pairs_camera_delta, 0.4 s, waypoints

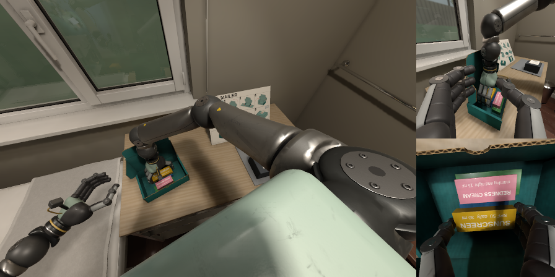R -251 185 788, 0 61 79, -85 42 -32, 105, tips 0 -64 146, 23 60 147, 0 60 147, -23 58 147. L -362 163 533, 54 -61 58, 84 47 -27, 38, tips 0 29 145, 23 -28 147, 0 -27 146, -23 -27 147. Base. Head -30 52. Camera 778, 0 -61 -79

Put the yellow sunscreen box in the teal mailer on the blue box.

R: position x=+0 y=+1 z=+1 rotation rx=+0.1 ry=-0.1 rz=+0.1 grip=+7 thumb thumb_x=+0 thumb_y=-5 thumb_z=-1 index index_x=+0 index_y=+4 index_z=+0 middle middle_x=+0 middle_y=+4 middle_z=+0 ring ring_x=+0 ring_y=+4 ring_z=+0 | L: position x=+0 y=+0 z=+0 grip=-1 thumb thumb_x=+0 thumb_y=+0 thumb_z=+0 index index_x=+0 index_y=+0 index_z=-1 middle middle_x=+0 middle_y=+0 middle_z=+0 ring ring_x=+0 ring_y=+0 ring_z=+0 | base forward=+0 left=+0 turn_left=+0.0
